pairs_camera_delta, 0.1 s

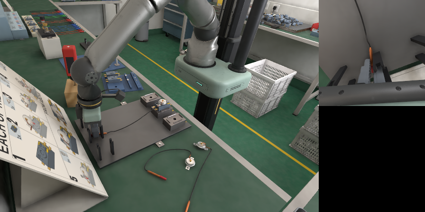R -212 88 659, -8 80 60, 28 59 -76, 6. Base. Camera 503, 8 -80 -60

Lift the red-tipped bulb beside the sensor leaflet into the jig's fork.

position x=+0 y=-1 z=-1 grip=-3 | base forward=+0 left=+0 turn_left=+0.0
